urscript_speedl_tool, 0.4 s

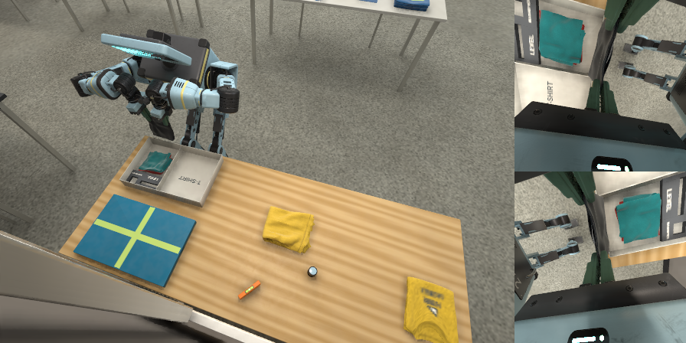R -563 923 919, 15 99 -3, -31 2 -95, 4. L -471 925 890, -12 99 6, 31 -2 95, 4. Base. Camera 1136, -2 84 54, 100 2 0

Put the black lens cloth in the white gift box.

speedl(in_tool([-0.016, -0.078, 0.057, 0.23, 0.00, 0.07]), a=5) # right
rq_move(255) # right
speedl(in_tool([0.000, 0.077, 0.061, -0.25, 0.00, 0.01]), a=5) # left
rq_move(248) # left
set_base([0.000, 0.000, 0.000])
